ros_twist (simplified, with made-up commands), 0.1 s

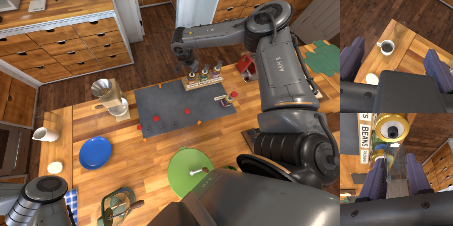R 530 -505 1102, 2 -53 -85, 100 4 0, 33. L 685 472 1423, 71 0 -70, 0 -100 0, 94. Base. Head -39 69. Camera 203 -35 1689, 28 -23 -93, -63 -77 0

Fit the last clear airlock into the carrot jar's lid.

right_twist: {linear: {x: -0.003, y: -0.002, z: -0.021}, angular: {x: 0.00, y: 0.00, z: 0.00}}
right_gripper: {position: 0.030}
left_twist: {linear: {x: 0.000, y: 0.000, z: 0.000}, angular: {x: 0.00, y: 0.00, z: 0.00}}
left_gripper: {position: 0.094}
cmd_vel: {linear: {x: 0.000, y: 0.000}, angular: {z: 0.00}}
head: {pan: 0.00, tilt: 0.00}
